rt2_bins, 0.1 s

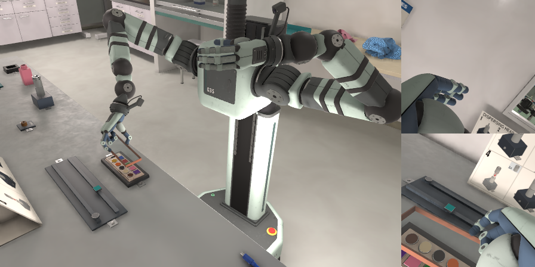R 468 -145 85, 3 43 -90, 99 -10 -1, 35, tips 12 7 96, 13 71 96, 5 38 53, -8 36 47. L 421 213 479, 37 -93 -4, -93 -37 -2, 81, tips 13 10 103, 18 -89 104, 3 -89 105, -11 -90 102. Base. Camera 926 655 670, -63 -58 -52, -68 73 0

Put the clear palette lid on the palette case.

0 128 128 119 128 128 128 191 128 128 128 128 128 128 128 128 128 128 128 128 128 128 128 128 128 128 0 128 128 128 128 128 128 128 128 128 128 128 128 128 128 128
